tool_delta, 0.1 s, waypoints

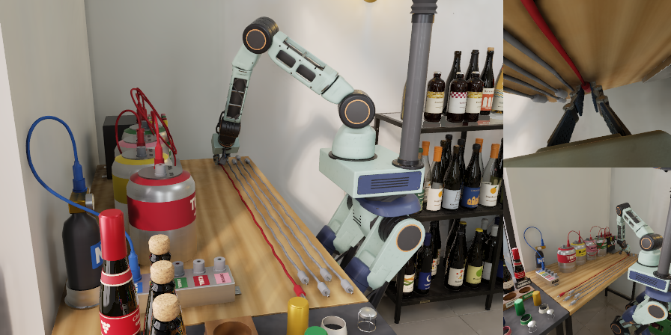R -122 528 1828, -17 64 75, -97 0 -23, 17. Base. Camera 551, 0 29 96, 100 0 0

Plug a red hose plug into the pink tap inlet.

R502502500500500500492 B500500500
